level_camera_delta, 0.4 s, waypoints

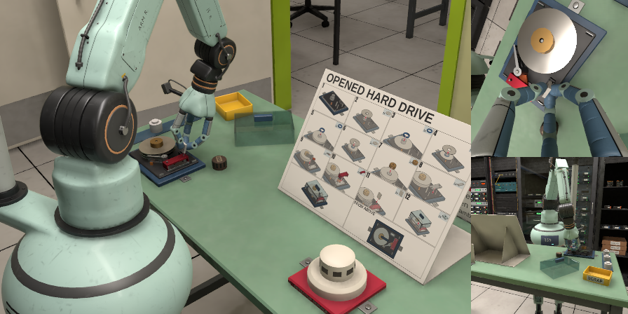R -170 699 1240, -37 92 -11, 72 36 60, 3, tips 0 -13 146, 7 5 144, -7 5 144. Base. Camera 748, -3 51 86, 100 6 0

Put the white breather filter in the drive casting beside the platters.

R500503498506501487497t500509496i494494495m506494495
